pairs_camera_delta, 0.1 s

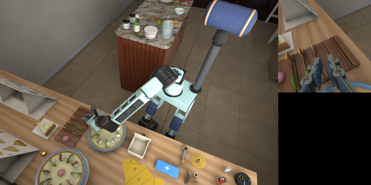R -328 157 993, -66 0 75, 59 -62 52, 14. Base. Camera 979, 3 -62 -78

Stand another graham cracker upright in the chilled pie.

position x=-41 y=-7 z=+8 rotation rx=-0.1 ry=-4.3 rz=-5.3 | base forward=+0 left=+0 turn_left=+0.0
